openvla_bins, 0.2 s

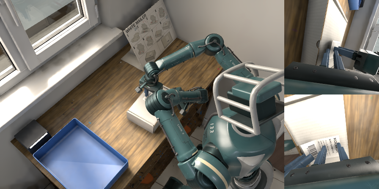R 43 8 1350, 0 58 82, -84 -45 31, 34. L 108 31 1323, -80 11 60, -47 -73 -49, 14. Base. Camera 1185, 0 -59 -81

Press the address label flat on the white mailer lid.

128 129 129 128 128 128 80 130 128 126 128 128 128 33 128 128 128
